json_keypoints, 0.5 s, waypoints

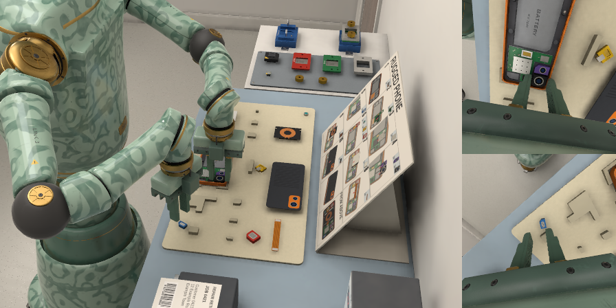R 362 -273 61, 0 0 -100, 43 90 0, 24. L 419 -107 31, 0 0 -100, 100 0 0, 27. Base. Camera 612 -1141 924, -12 77 -62, 99 16 0
{"right": {"points": [362.3, -273.3, 181.1, 352.2, -292.6, 61.1, 371.3, -252.9, 61.2]}, "left": {"points": [418.9, -106.8, 150.7, 442.1, -107.0, 30.6, 395.0, -107.1, 30.7]}, "base": [0.0, 0.0, 0.000]}

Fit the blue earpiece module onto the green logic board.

{"left": {"points": [419.0, -106.8, 148.7, 428.8, -107.0, 28.7, 408.7, -107.1, 28.8]}, "base": [0.0, -0.1, 0.000]}
